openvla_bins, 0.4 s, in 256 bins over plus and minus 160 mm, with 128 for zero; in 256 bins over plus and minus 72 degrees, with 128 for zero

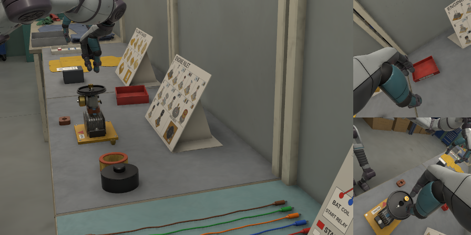R -312 -190 1744, 2 96 28, -65 -20 74, 11, tips 21 36 153, 23 80 155, 9 55 93. L -450 -366 2144, 3 95 32, -95 12 -28, 70, tips 21 -13 153, 34 -103 155, 9 -103 154. Base. Camera 628, -3 -95 -31

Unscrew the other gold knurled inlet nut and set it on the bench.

116 123 146 130 181 145 23 128 128 128 128 128 128 128 128 128 128 128 128 128 128 128 151 128 128 128 128 128 128 128 128 128 128 128 128
